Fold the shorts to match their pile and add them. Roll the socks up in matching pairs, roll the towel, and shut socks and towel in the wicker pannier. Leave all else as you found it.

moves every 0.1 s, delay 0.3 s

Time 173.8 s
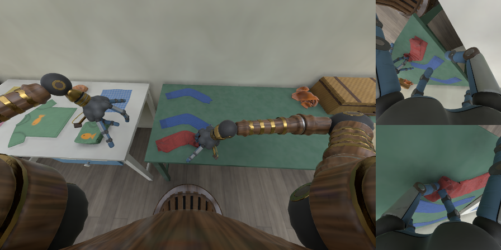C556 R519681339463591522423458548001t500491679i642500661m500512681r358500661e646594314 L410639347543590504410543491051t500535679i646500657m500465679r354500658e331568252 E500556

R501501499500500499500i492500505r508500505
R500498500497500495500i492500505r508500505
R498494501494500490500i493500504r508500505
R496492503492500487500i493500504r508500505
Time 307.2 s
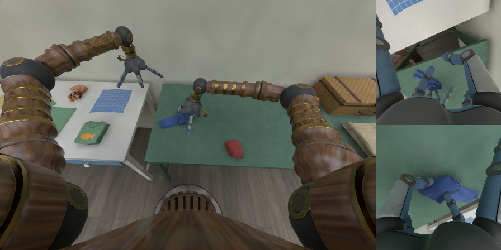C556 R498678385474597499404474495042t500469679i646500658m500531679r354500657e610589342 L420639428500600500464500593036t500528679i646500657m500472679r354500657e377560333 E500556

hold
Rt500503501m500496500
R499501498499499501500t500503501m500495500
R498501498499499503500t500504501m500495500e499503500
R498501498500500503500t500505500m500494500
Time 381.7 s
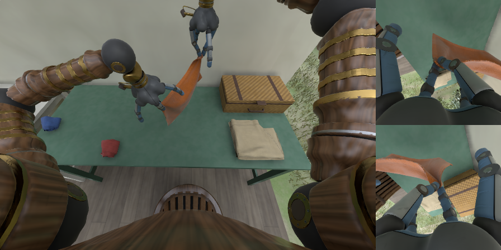C556 R518584420500600500596500527000t500490682i616500677m500508683r385500677e590521345 L468611351520595522448491585000t500511682i615500677m499492683r385500677e358574315 E500556

R502509496500505500500e500503501 L475496511496508504500e493494492
R502510496500504500500e500503501 L476496512497509504500e495496494
R502509496500503500500e501504501 L478496513498509503500e496497497
R502509495500503501500 L479496515499510504500
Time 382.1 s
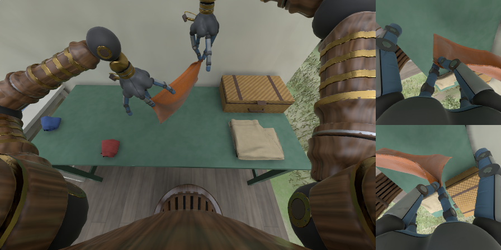C556 R518588419500600500598500520000t500490682i616500677m500508683r385500677e592523345 L455609356520597514460495591000t500511682i615500677m499492683r385500677e352574307 E500556

R502509495500503501500 L479496518500510504500
R502509495500503500500 L480496520499510504500e499487501
R500508494500503500500 L480497522499510505500e500472502
R500508493500503500500 L481497525500510505500e501475504
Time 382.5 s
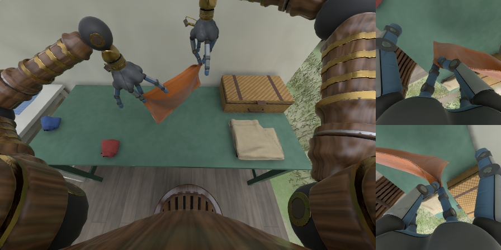C556 R519592418500600500599500516000t500490682i616500677m500508683r385500677e594523344 L446608361517598509472496596000t500511682i615500677m499492683r385500677e350573304 E500556

R501508493500503500500 L482496527500510504500e505486509
R501509493500503500500 L483497529500510504500e509495513
R501506494500503500500 L483495531500510504500e511493515
R501509493500503500500 L484498531500510504500e513493516
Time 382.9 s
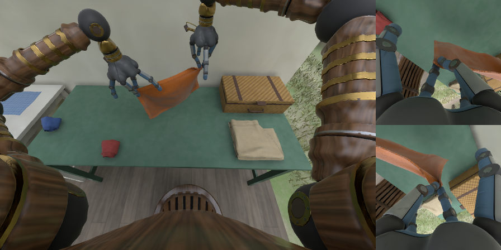C556 R518597416500600500599500512000t500490682i616500677m500508683r385500677e595525344 L436608371512599505488497599000t500511682i615500677m499492683r385500677e349565304 E500556

R500508493500503501500e501506501 L485497533500510504500e514492518
R500507492500503501500 L487497535500510505500e516493519
R500505492500503500500 L487496536500510505500e520491523
R500508492500503500500 L489499536500510504500e520493521
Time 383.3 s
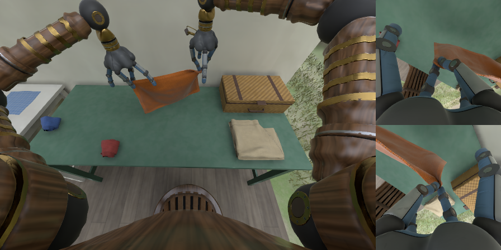C556 R518600413500600500600500506000t500490682i616500677m500508683r385500677e597524344 L427606386508600501506498600000t500511682i615500677m498492683r385500677e353560309 E500556

R499506493 L490497535501509504500
R500505494500501500500 L494498521501505503500
L499498506501502502500
hold
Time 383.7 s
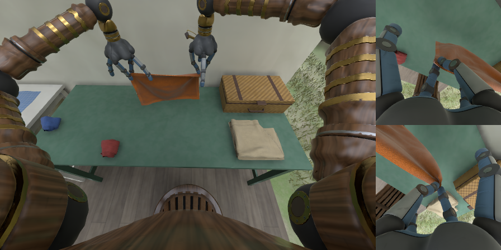C556 R518604411500600500600500502000t500490682i616500677m500508683r385500677e598524343 L421605402502600499521501598000t500511682i615500677m498492683r385500677e360556318 E500556

hold
hold
hold
hold
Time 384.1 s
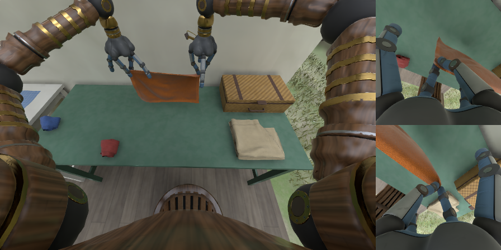C556 R517604410500600500600500501000t500490682i616500677m500508683r385500677e599525343 L419604406500600499524501597000t500511682i615500677m498492683r385500677e363555320 E500556

hold
hold
hold
hold
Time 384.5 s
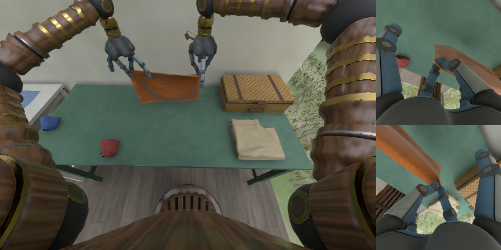C556 R517604410500600500600500502000t500490682i616500677m500508683r385500677e599525343 L419605406500600499524501597000t500511682i615500677m498492683r385500677e363555320 E500556

L501498499
hold
hold
hold
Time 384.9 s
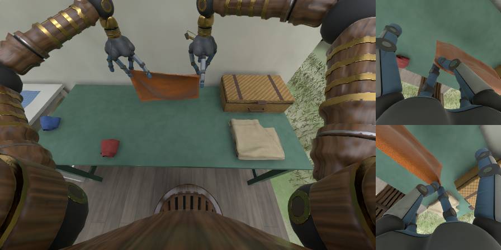C556 R517604410500600500600500502000t500490682i616500677m500508683r385500677e599525343 L419605406500600500524500597000t500511682i615500677m498492683r385500677e363555320 E500556

hold
hold
hold
hold
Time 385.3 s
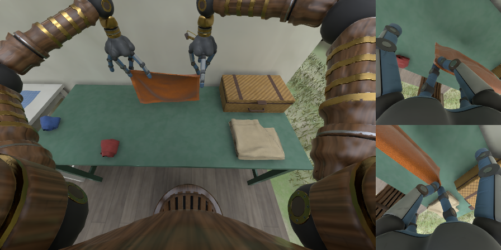C556 R517604410500600500600500502000t500490682i616500677m500508683r385500677e599525343 L419604406500600500524500597000t500511682i615500677m498492683r385500677e363555320 E500556

hold
hold
hold
hold
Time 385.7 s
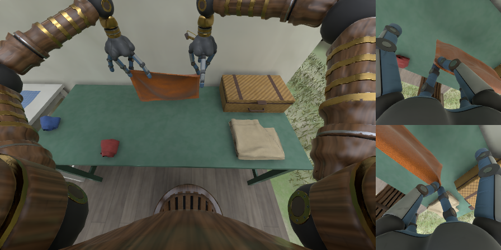C556 R517604410500600500600500502000t500490682i616500677m500508683r385500677e599525343 L419604406500600500524500597000t500511682i615500677m498492683r385500677e363555320 E500556

hold
hold
hold
hold
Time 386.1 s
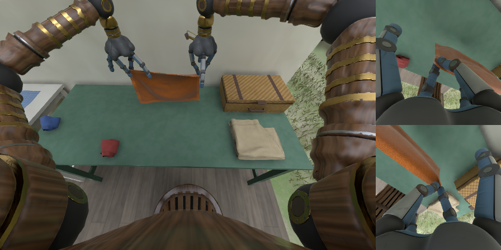C556 R517604410500600500600500502000t500490682i616500677m500508683r385500677e599525343 L419604406500600500524500597000t500511682i615500677m498492683r385500677e363555320 E500556

hold
hold
hold
hold
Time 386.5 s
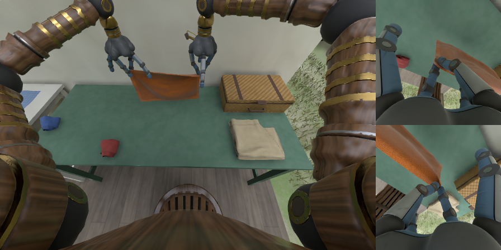C556 R517604410500600500600500502000t500490682i616500677m500508683r385500677e599525343 L419604406500600500524500597000t500511682i615500677m498492683r385500677e363555320 E500556

hold
hold
hold
hold
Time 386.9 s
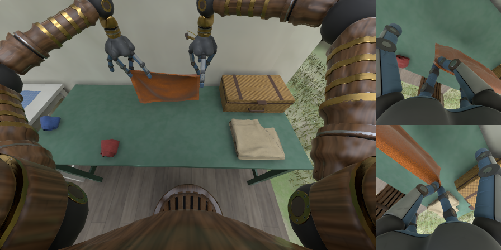C556 R517604410500600500600500502000t500490682i616500677m500508683r385500677e599525343 L419604406500600500524500597000t500511682i615500677m498492683r385500677e363555320 E500556

hold
hold
R503509504 L503509505
R505520509 L505519511
